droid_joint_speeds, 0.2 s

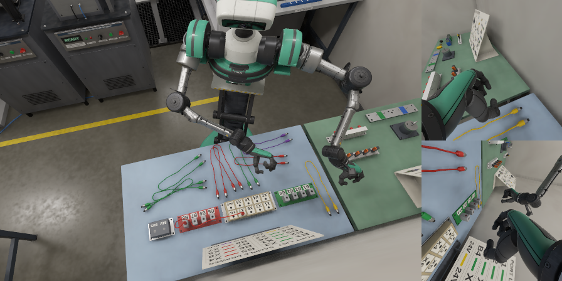R joints 57 13 -80 88 44 -24 -57, 490 207 1026, 79 36 -50, -42 91 0, 14, tips 17 26 106, 17 67 108, 6 43 74, -10 40 66, -21 39 59. L joints 67 78 -84 94 38 -83 150, 464 577 1008, 44 19 -88, 39 -92 -1, 14, tips 17 -27 107, 17 -68 108, 6 -43 74, -10 -40 67, -21 -39 59. Torso joints 382. Base. Camera 885 52 2021, -46 -12 -88, -20 98 -3

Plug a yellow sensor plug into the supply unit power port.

[0.00, 0.00, 0.00, -0.01, 0.01, 0.00, 0.00, 0.85, 0.000, 0.000, 0.000, 0.000, 0.000, 0.000, 0.000, 0.000, 0.000, 0.000, 0.000, 0.000, 0.000, 0.000, 0.000, -0.01, -0.05, 0.02, -0.04, -0.05, -0.08, 0.15, 0.85, 0.000, 0.000, 0.000, 0.000, 0.000, 0.000, 0.000, 0.000, 0.000, 0.000, 0.000, 0.000, 0.000, 0.000, 0.000, 0.000, 0.000, 0.000, 0.00]
